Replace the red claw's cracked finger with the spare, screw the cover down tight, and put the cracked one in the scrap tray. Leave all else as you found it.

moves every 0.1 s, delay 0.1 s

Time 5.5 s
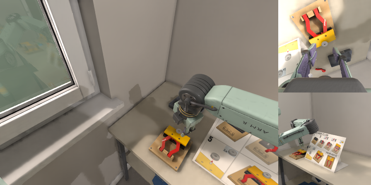C539 R544612332510597524456483588050e592549245

R502513507488508506500
R502514507489508506500
R502515506491507505500
R502516504494505503500
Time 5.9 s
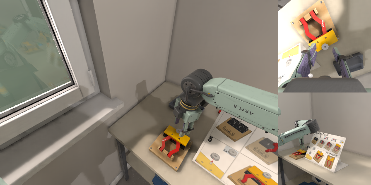C539 R545618336502600506469495595050e592550256

R501516502497502501500
R500516500
R500510500
hold
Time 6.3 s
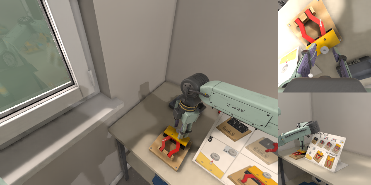C539 R546625337499600499473501596050e593553260

hold
R500500500500500500460
R500500500500500500460
R500500500500500500460
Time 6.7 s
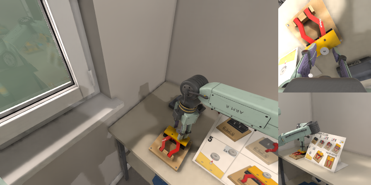C539 R546626337500600499473501596047e593554260

R500500500500500500460
R500500500500500500463
hold
hold
